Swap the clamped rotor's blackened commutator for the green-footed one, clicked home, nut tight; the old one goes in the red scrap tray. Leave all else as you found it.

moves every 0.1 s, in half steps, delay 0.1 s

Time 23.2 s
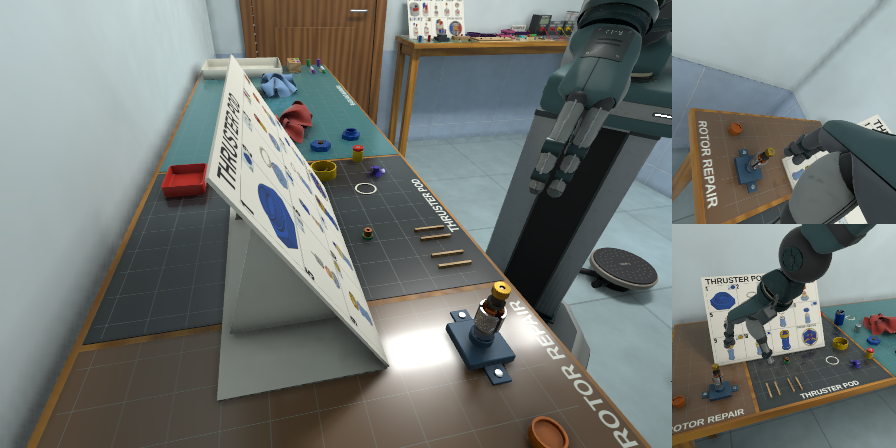C536 R568543338500600501436500423096t515488623i521606624m504606625e627433414

hold
Rm500498500
Ri498500500m500481499
Ri496500500m500456485
Ri495500500m501444462
Rm502457456
Ri498500500m502481467
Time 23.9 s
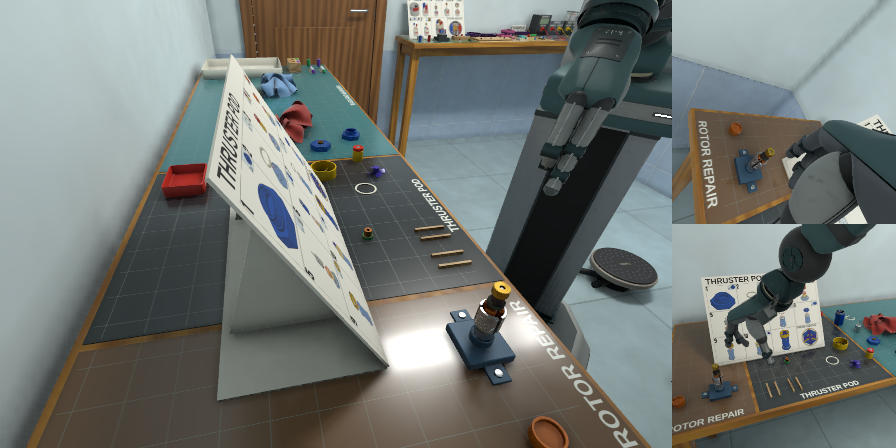C536 R568543338500600501436500423077t515488623i517605624m505554601e627433414

Rm501495486
Rm501499493
Rt500501500i499499500m500500495
R493504495t500511501i499489501
R481510486498502501500t500514501
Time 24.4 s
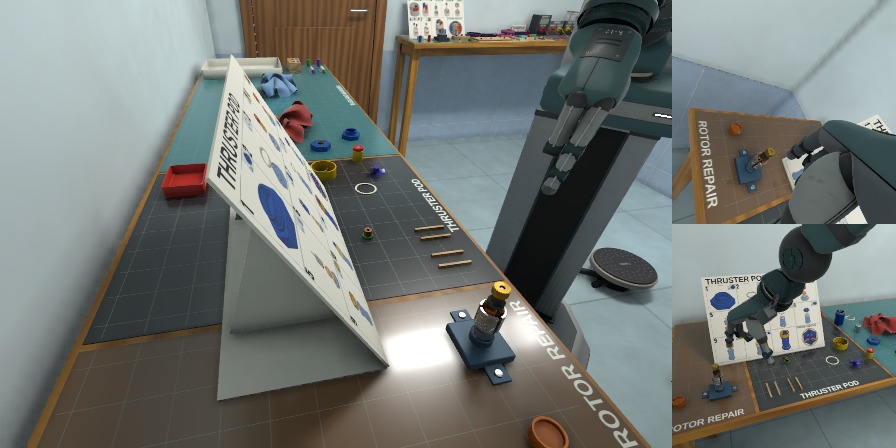C536 R568543338500600501436500423070t515489623i515604624m506544575e627433414

R470516478t500514499i500485496
R465518474498502501500t500512493i500487489
R465518474496502502500t500513486i501486483
R466520475496502502500t500511485i501489487
R466522475496502502500t501511488i501490493
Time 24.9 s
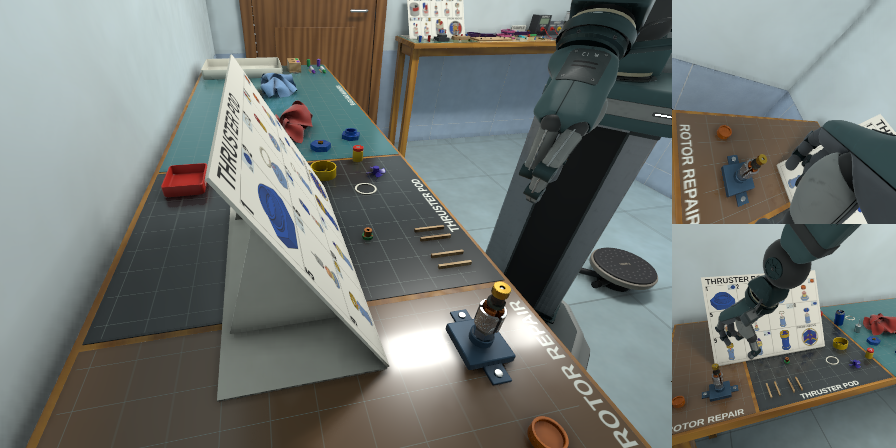C536 R560548332498600499435498424035t516512615i516579612m506544574e621437408

R464522476496502502500t501512494i501490498
R465524478496502502500t501512498i501491500
R465524478496502502500t501509497i501494497m500500499
R465526478496502502500t501500500i500495500m500500501
R466526480496502502500t500501500i500496499m500499500
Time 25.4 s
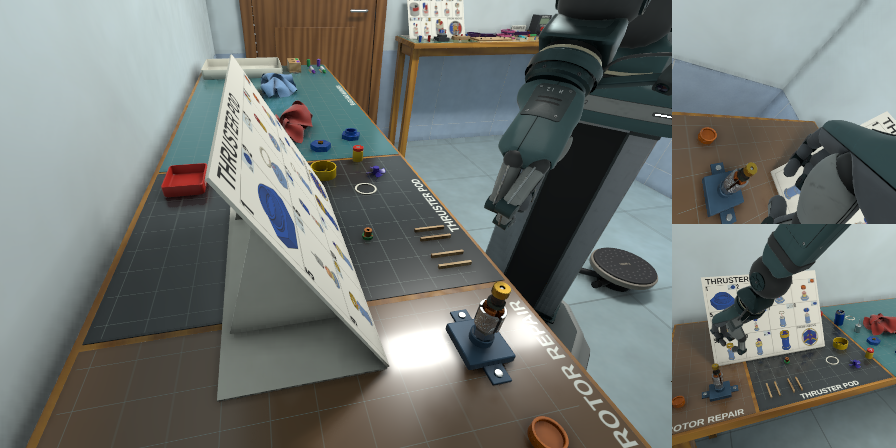C536 R550554325497600497433495426013t517527606i517567607m506544574e613444400

R472530481496502502500t500507497i502486495m500500498
R478534480t500502500i500499500m500500501
R486538483t501504499i501497500m500501500
R496540484499498503500t501498502i499507503m500500502
R501538486t500499501
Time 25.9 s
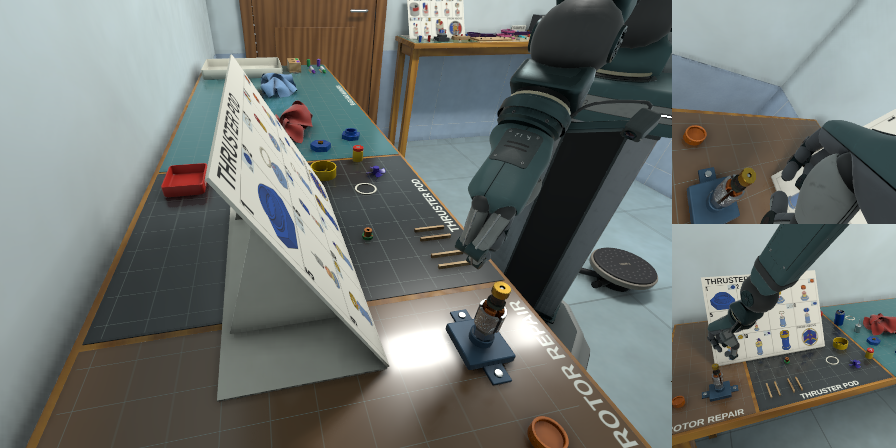C536 R544564320496600495432494427007t518531605i519561606m506544574e606452394

R504536486498498501500
R504524491
R503510496
hold
hold
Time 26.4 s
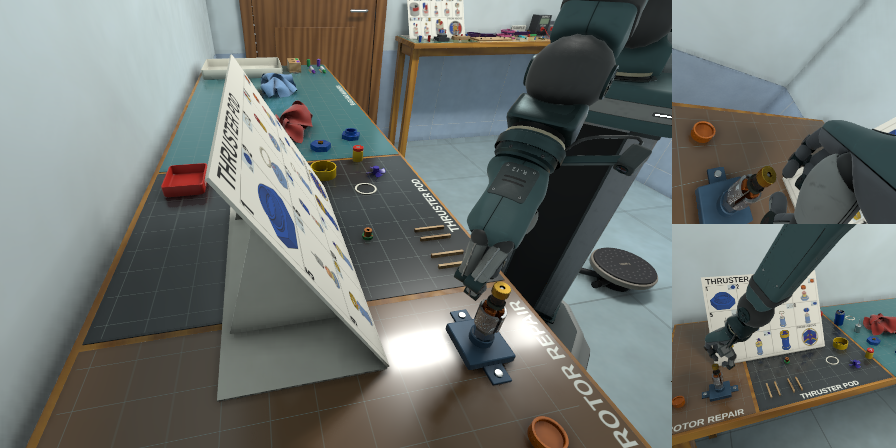C536 R545570317495600494433493426010t518529606i518565607m506543575e604456390

hold
R507502496500498500500
R514502492502496499500
R518502495
R518500499500498500500
R517500506
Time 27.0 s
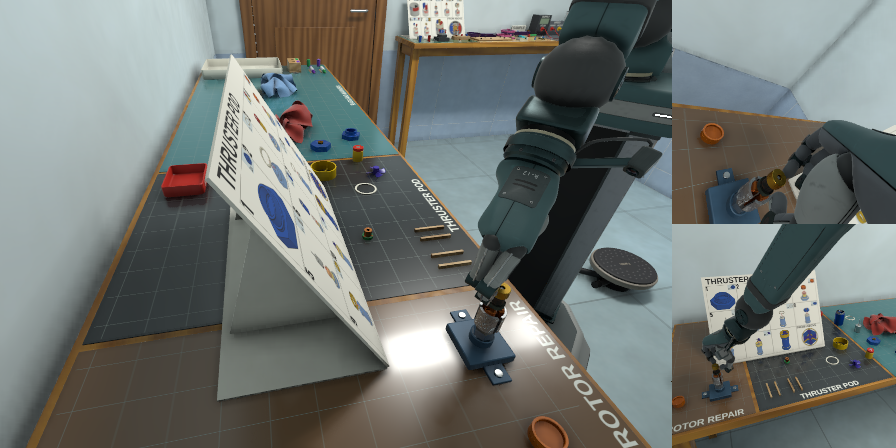C536 R548571316496600495435493424010t517529606i518565607m506543575e605456389

R515500510
R515500515i500497499
R516502516i501494499
R516504516i501490498
R515504515i502487497
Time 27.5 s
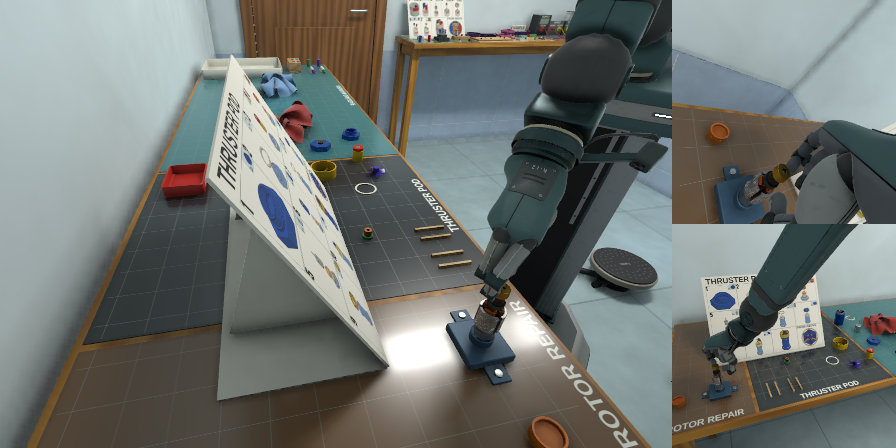C536 R550570318495600494435492424015t517529606i516575610m506543575e607454390

R513506511502498499500i503483495
R514508508i503481494
Ri503479492
R516510507502498499500i504477491
R516510505i504476490
R519510506i505474489
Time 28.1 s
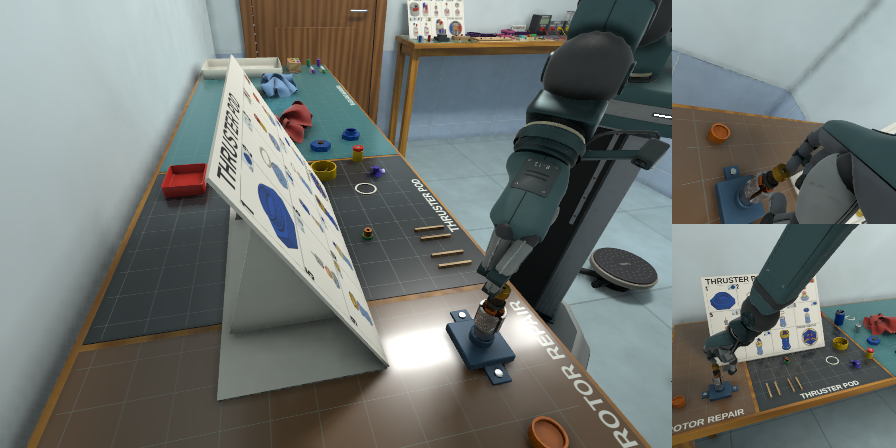C536 R550570318495600494435492424015t517529606i516576611m506543575e607453391

R521510505i505473488
R523510504i505472487
R525510504504496498500i506471486
R529510502i505471484
R529512502504494500500i499471483
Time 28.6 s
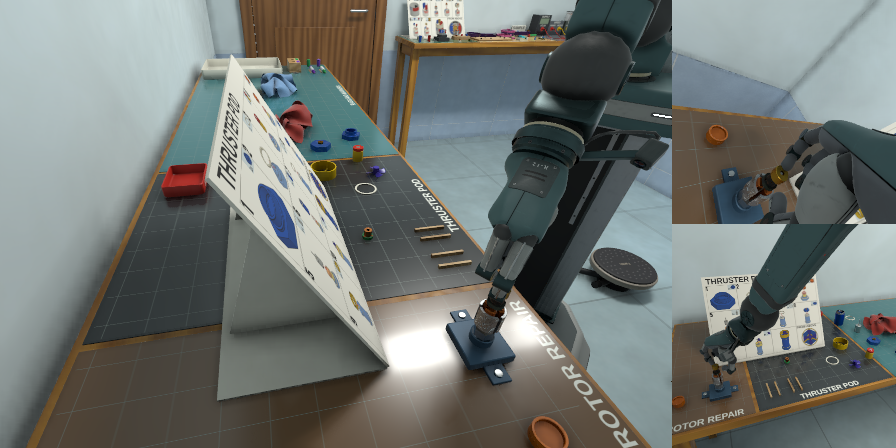C536 R550569317495600493435492424014t517529606i523573611m506543575e607453391

R523510508i506471483
R521510505i506472482
R514510504502498499500
R500500491i498506503
R500502484500498500500i496515511
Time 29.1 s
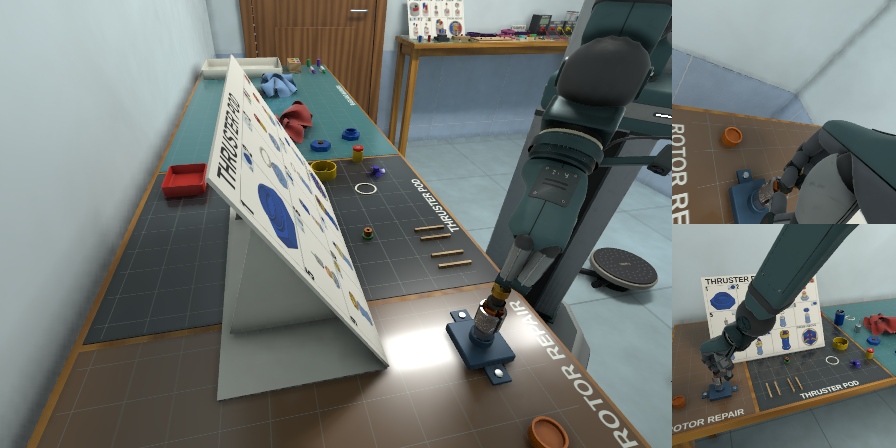C536 R554571316495600495438493422000t517529606i522546594m506543575e608454389

R505500484i496516511
R499498487i498511507
R484500488i499506504
R467500491500504500500
R453498498500506500500
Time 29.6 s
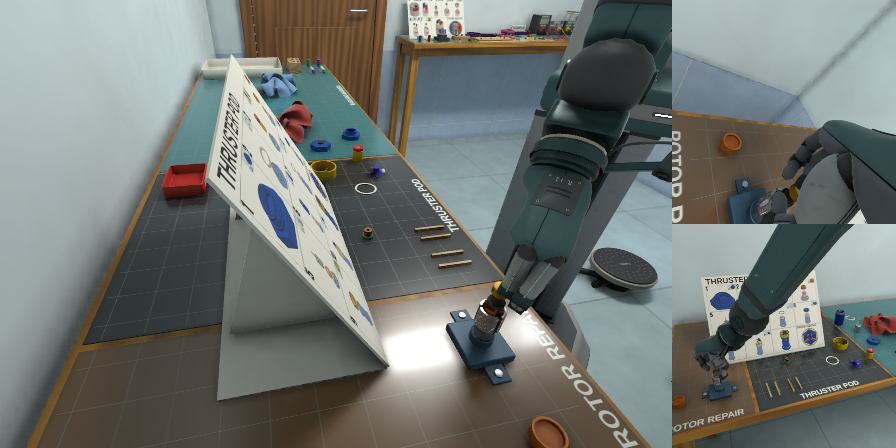C536 R553571313496600495438493422009t517529606i518563607m506543575e607456388

R449500507500508500500
R459500516498508501500
R472502515
R503502514t497504497
R534500516500498500500t499502499
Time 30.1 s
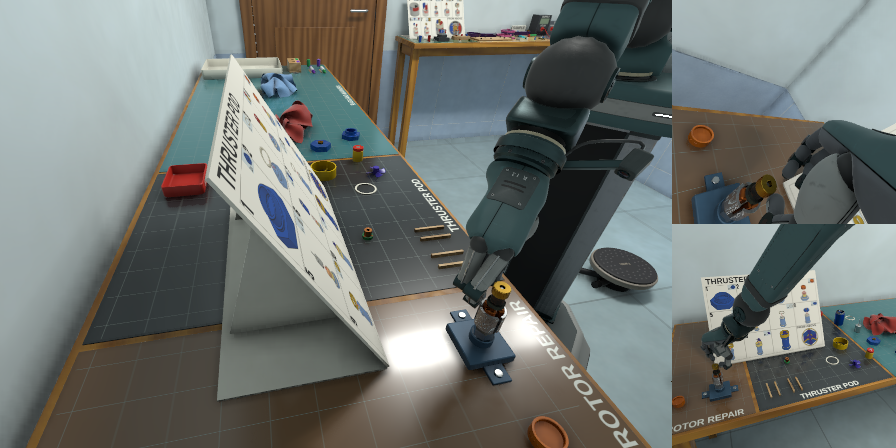C536 R543571315495600495434493425011t518528607i518564608m506543575e603458388

R550498509500494500500t500501500
R554500498500492500500
R543502488502492499500t501499500
R527502483502494499500i501491497
R494502481500498500500i501493497
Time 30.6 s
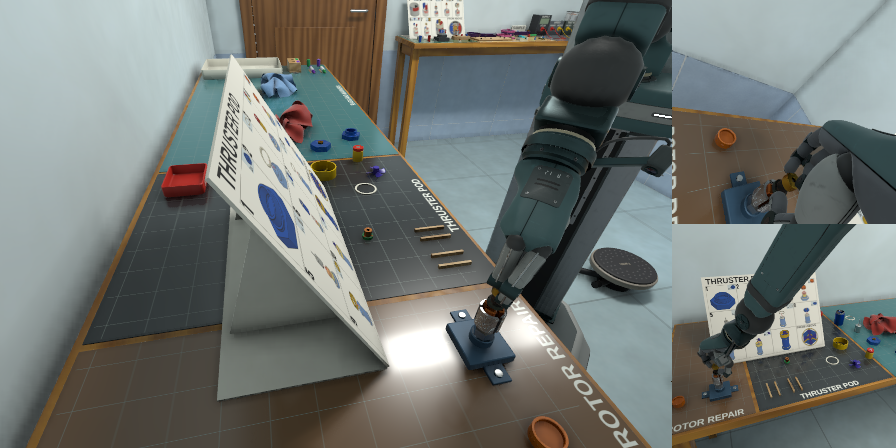C536 R553571315496600494438493422012t517530606i517570609m506543575e608454389

R463502482500502500500i500498499
R447500490500506500500i500500501
R446498502500508500500i500501501
R458498514498508501500t497502500
R468502517498506501500t494505498
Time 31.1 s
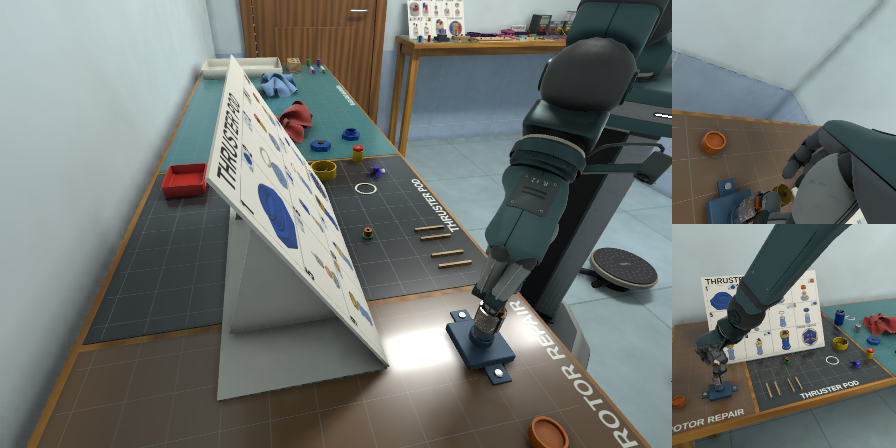C536 R547570313496600495436494424014t524525608i518564608m506543575e604458387

R500504516t494506497
R535504517500498500500
R555496509500492500500t499500500
R555498497500490500500
R542502486502492499500
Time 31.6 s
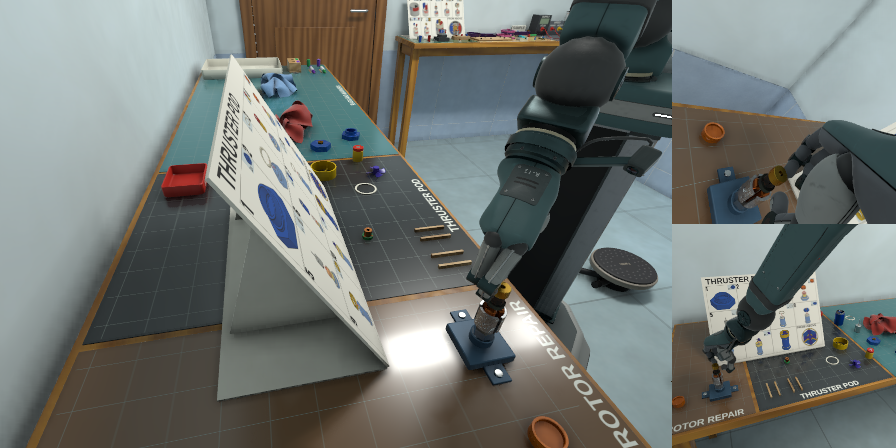C536 R549570317495600494435492424011t517530606i517569609m506543575e606455389

R527502483502494499500t501500500i502491497
R493500483500500500500i501493498
R463502482500504500500i500498499
R449502489500506500500i499500500
R446498502500508500500i499501500
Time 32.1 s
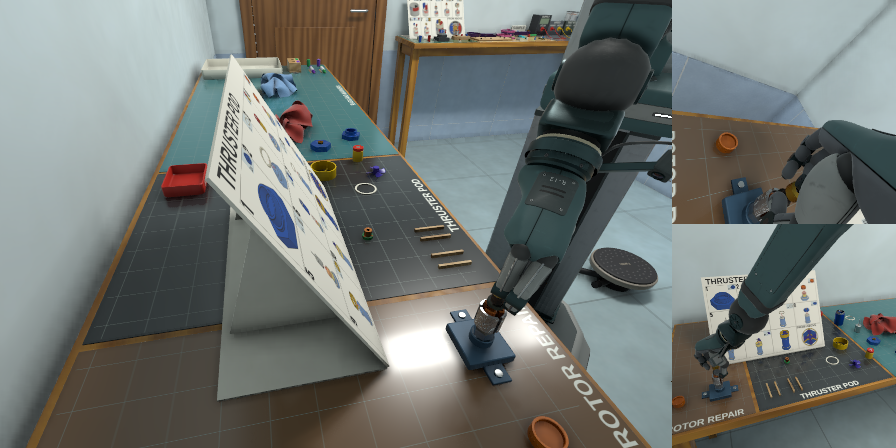C536 R551571312496600495438493422009t518530606i518563607m506543575e606457387

R458498514498508501500
R470500516t495504498i500501500
R501502515t496504497
R537498518502498499500
R556496510500494500500t499500500
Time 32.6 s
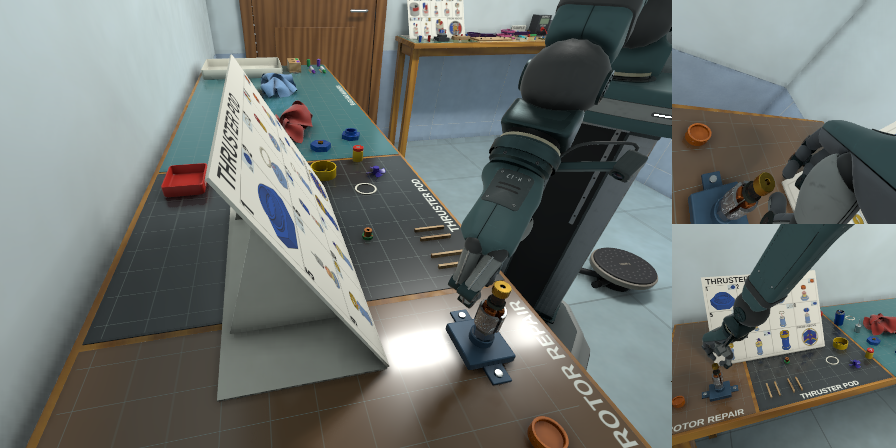C536 R543571315495600495434493425010t517529606i518565607m506543575e604458389

R554500498500492500500t501500500
R542504486502492499500
R527504483502494499500i502491498
R493502483i501493498
R463502482500502500500i500498500
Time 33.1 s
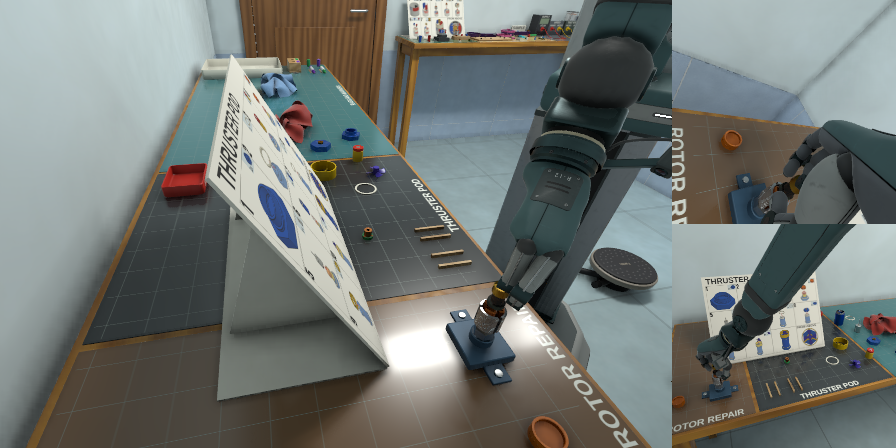C536 R555571314496600494438493422010t518530606i518566608m506543575e608455388

R449500489500506500500t500500501
R446498502500508500500i500501500
R458498514498508501500i500501500
R467500516498506501500t495504498
R483502507t496504497
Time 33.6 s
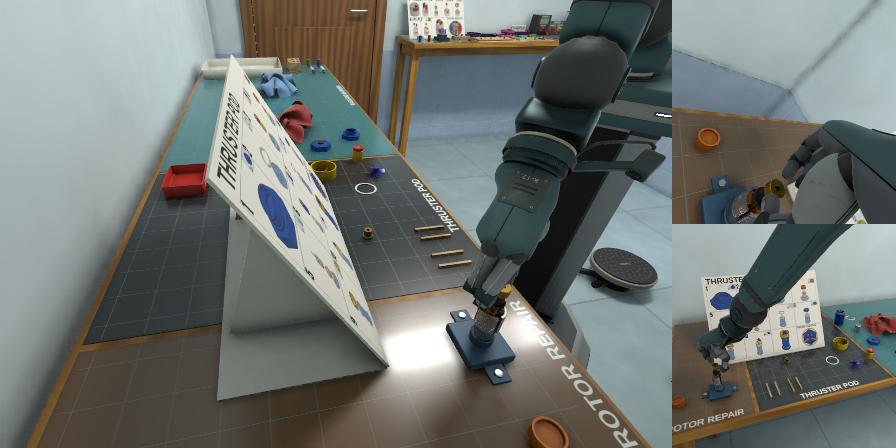C536 R544570314495600495435493425013t520526609i518564608m506543575e604458388

Rt499502498
Rt500500499
Rt501500500
hold
hold
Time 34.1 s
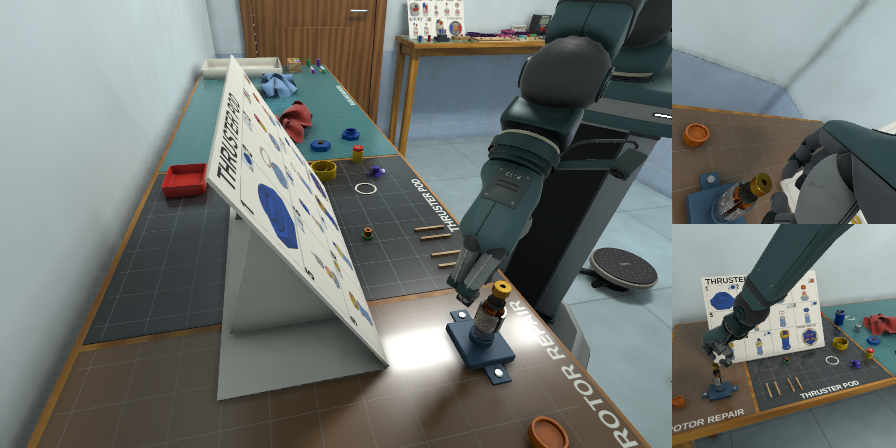C536 R542571315495600495434493426009t517530606i518565608m506543575e603458389

R521500509
R540502515500496500500t500499500
R552498508500494500500
R555500497500492500500
R545502487502492499500
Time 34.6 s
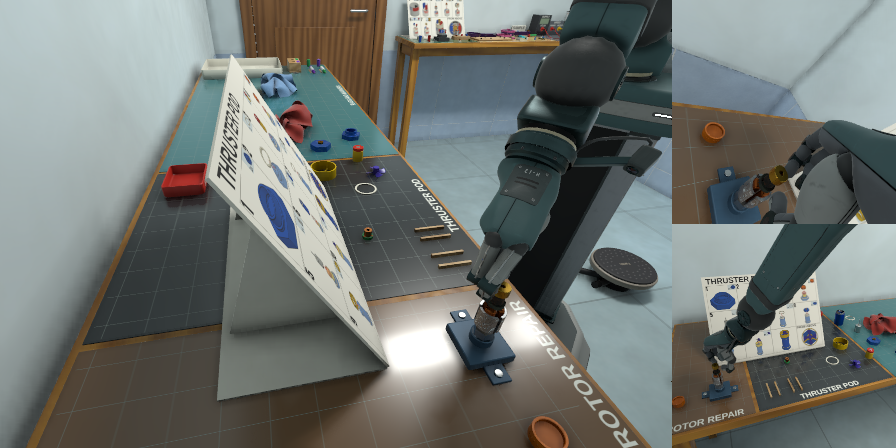C536 R549570317495600494435492424012t518529606i517569609m506543575e606455390

R527502483502494499500i502490497
R492500482
R462502480500504500500i500498499
R449502489500506500500i500501500
R446498502500508500500
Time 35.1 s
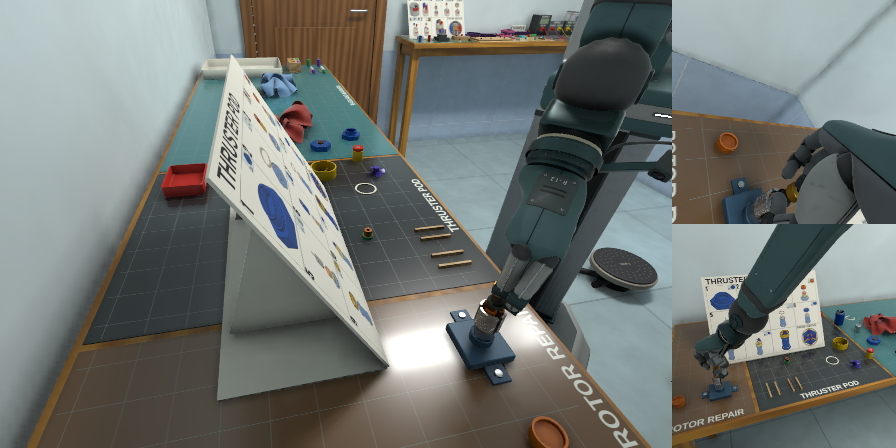C536 R551571312496600495438493422010t518529606i518563607m506543575e606457387

R459496513498508501500
R470498516498506501500t495504498
R504502516t497505497
R537500518500496500500t499502499
R553496510500494500500
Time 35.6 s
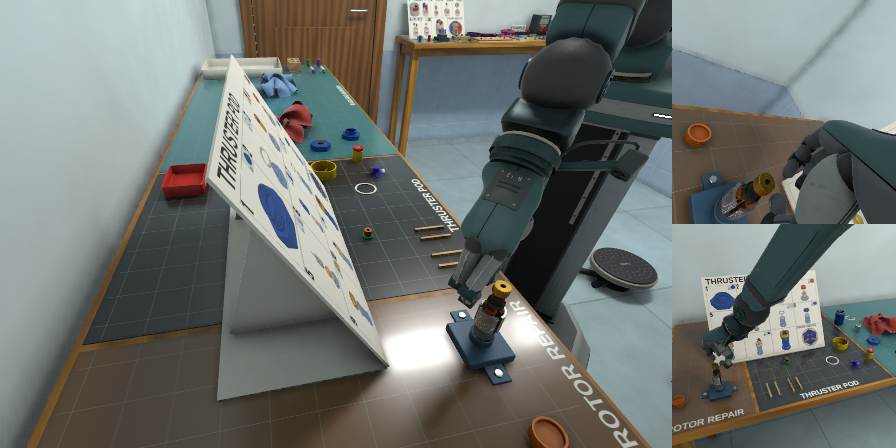C536 R544571315496600495434493426010t517529606i518565607m506543575e604457389

R554500498500492500500
R543504488502492499500i500495499
R527502483502494499500i501491498
R492500482i501494498
R463502482500504500500i500499499
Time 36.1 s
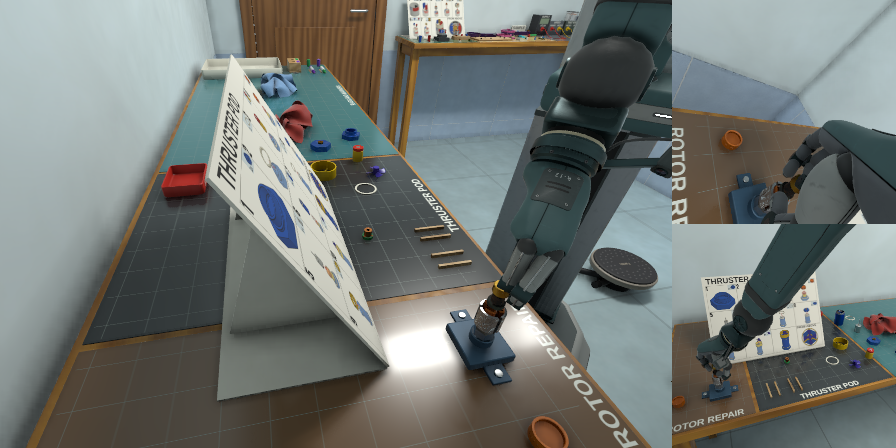C536 R555570314496600495438493422010t517530606i517565608m506543575e608455388

R449502489500506500500
R446498502500508500500
R459496513498508501500t500501500
R470498516498506501500t496504498
R504502516500500500500
